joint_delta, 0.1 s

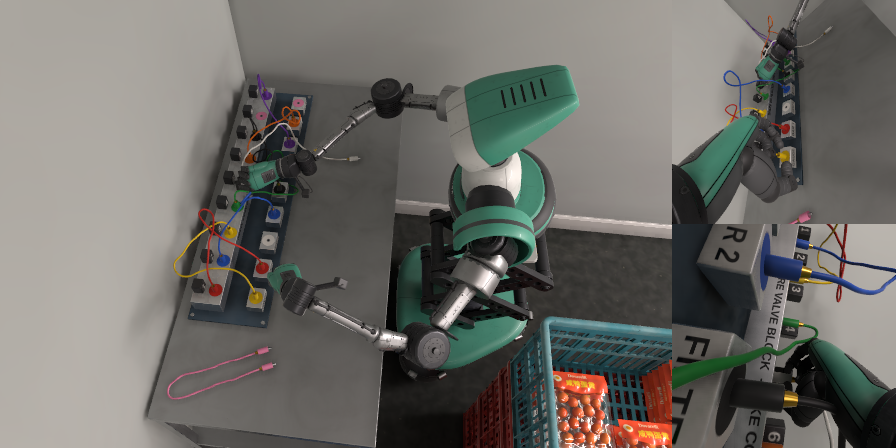R joints 86 26 -87 75 0 -40 21, 767 -77 76, 80 -41 -44, 53 82 21, 0, tips 12 37 105, 18 59 108, 7 45 63, -10 44 56, -23 42 50. L joints 69 57 -26 85 93 -95 -49, 550 335 173, 11 4 -99, -38 92 -1, 11, tips 18 -28 106, 17 -66 108, 6 -44 74, -10 -40 66, -21 -39 60. Torso joints 192. Base. Camera 368 874 1412, 6 -51 -86, -100 -8 -2

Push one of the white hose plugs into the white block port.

R487498501489484516516500t510526480i507472477m500500500r500500500l500500500 L506495497492497498498501t500500500i500501500m500500500r500500500l501500500 T499 B500500500
